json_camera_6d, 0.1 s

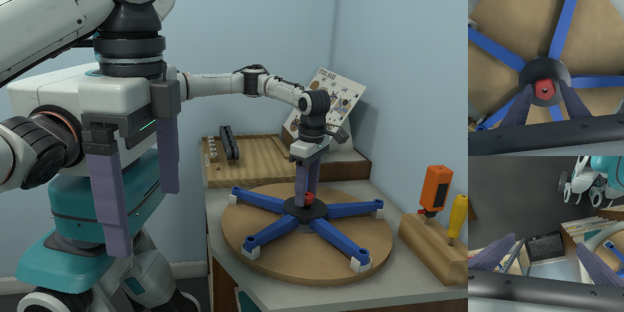R -105 66 427, 0 92 39, 22 -38 90, 128. L 194 110 945, 0 92 39, -63 30 -71, 56. Base. Camera 1350, 0 -92 -39
{"right": {"position": [-0.105, 0.066, 0.427], "rotation": [-0.976, -0.089, 0.200, 0.219, -0.380, 0.899], "gripper": 0.128}, "left": {"position": [0.194, 0.110, 0.945], "rotation": [0.775, 0.249, -0.582, -0.633, 0.303, -0.713], "gripper": 0.056}, "base": [0.000, 0.000, 0.000]}

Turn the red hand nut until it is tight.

{"right": {"position": [-0.105, 0.066, 0.427], "rotation": [-0.976, -0.089, 0.199, 0.218, -0.380, 0.899], "gripper": 0.128}, "left": {"position": [0.194, 0.110, 0.945], "rotation": [0.981, 0.079, -0.178, -0.195, 0.385, -0.902], "gripper": 0.056}, "base": [0.000, 0.000, 0.000]}
